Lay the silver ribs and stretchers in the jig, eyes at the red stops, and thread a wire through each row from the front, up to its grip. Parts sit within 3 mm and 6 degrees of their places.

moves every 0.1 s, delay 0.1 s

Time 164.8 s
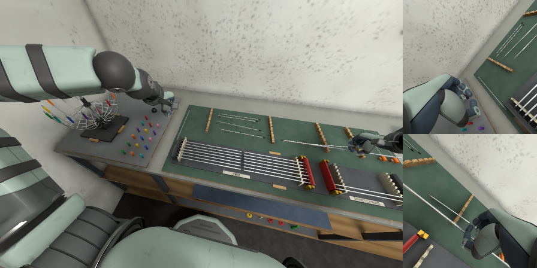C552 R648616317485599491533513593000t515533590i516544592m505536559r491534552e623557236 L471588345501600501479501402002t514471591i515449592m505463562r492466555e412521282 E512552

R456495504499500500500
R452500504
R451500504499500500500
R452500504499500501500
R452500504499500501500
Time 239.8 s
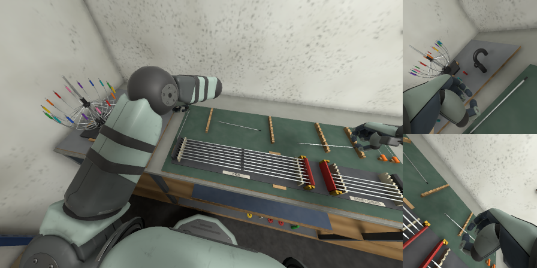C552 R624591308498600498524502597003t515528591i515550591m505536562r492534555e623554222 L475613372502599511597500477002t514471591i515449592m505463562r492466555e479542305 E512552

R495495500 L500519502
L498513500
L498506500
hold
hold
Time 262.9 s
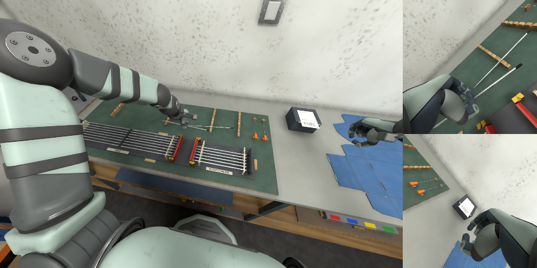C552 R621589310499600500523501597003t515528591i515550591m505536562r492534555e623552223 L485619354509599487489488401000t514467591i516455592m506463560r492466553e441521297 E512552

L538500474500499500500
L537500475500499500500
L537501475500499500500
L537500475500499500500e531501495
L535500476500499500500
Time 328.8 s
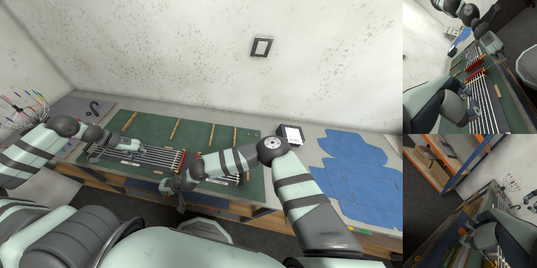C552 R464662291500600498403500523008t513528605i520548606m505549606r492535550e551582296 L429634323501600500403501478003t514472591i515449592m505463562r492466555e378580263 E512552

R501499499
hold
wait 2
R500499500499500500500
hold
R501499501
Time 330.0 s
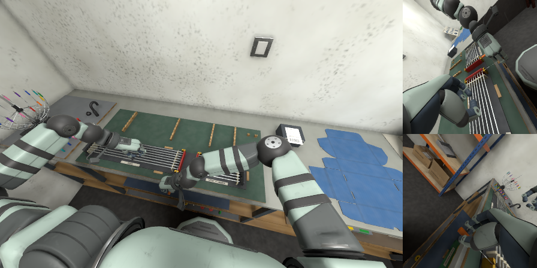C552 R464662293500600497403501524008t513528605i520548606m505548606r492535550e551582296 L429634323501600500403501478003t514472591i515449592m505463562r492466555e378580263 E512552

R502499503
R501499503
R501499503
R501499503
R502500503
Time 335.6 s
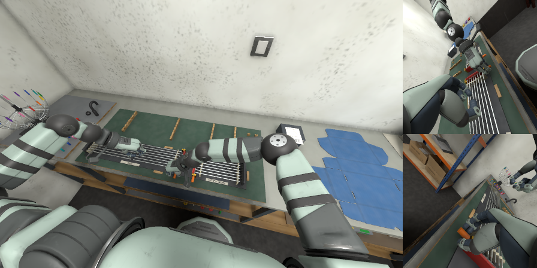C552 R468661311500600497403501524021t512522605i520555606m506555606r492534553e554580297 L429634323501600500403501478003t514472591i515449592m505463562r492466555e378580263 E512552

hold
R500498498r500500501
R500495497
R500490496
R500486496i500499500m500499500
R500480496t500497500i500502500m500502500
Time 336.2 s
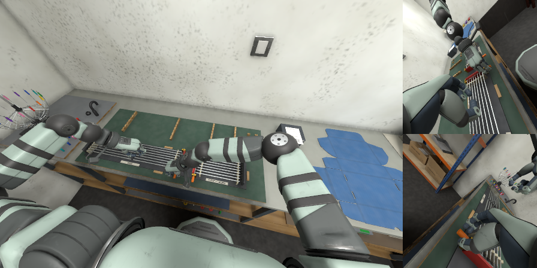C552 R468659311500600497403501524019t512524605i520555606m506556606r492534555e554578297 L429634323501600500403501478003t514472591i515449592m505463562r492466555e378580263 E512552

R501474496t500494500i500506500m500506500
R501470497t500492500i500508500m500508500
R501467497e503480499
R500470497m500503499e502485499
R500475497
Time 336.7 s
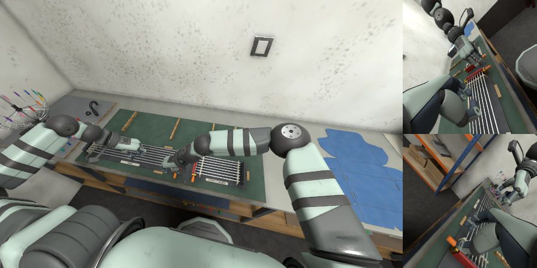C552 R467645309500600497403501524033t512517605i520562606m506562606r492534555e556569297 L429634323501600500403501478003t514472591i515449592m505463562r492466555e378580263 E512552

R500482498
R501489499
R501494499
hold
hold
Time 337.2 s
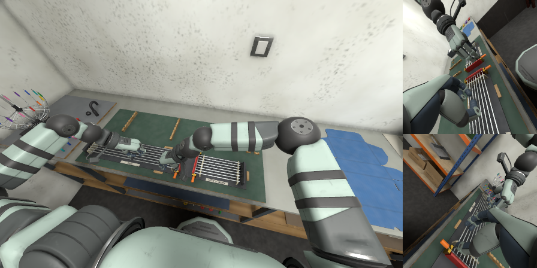C552 R467637309500600497403501524035t512516605i520563606m506563605r492534555e557564296 L429634323501600500403501478003t514472591i515449592m505463562r492466555e378580263 E512552

hold
hold
hold
hold
hold
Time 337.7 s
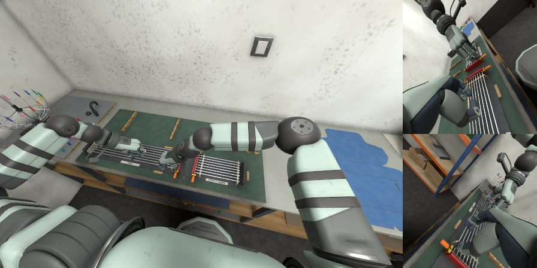C552 R467637309500600497403501524035t512516605i520563606m506563605r492534555e557564296 L429634323501600500403501478003t514472591i515449592m505463562r492466555e378580263 E512552

hold
hold
hold
hold
hold
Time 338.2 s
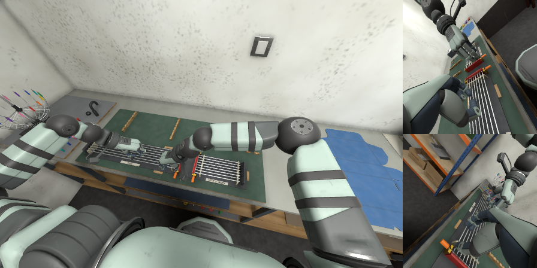C552 R467637309500600497403501524035t512516605i520563606m506563605r492534555e557564296 L429634323501600500403501478003t514472591i515449592m505463562r492466555e378580263 E512552

done
